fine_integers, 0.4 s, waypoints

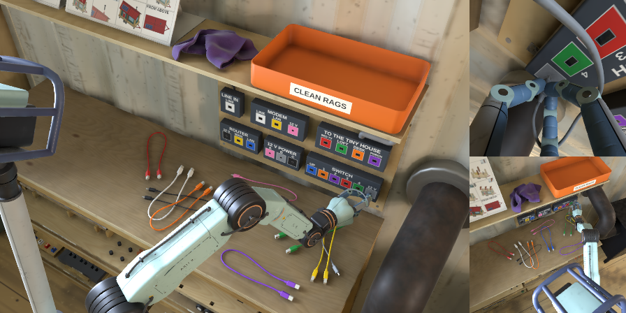R 718 -361 143, 91 -41 -6, 13 15 98, 2, tips 0 -11 147, 3 2 143, -9 10 147. Base. Camera -347 -514 1298, 61 37 -70, 51 -86 0
71849,-36087,14261,13163,10392,7250,247,0,-1140,14686,300,168,14284,-857,960,14745,0,0,0

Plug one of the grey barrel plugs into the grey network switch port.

72355,-36052,14281,13163,10395,7257,0,0,-25,14149,-212,-88,13960,397,-234,13895,1,0,0
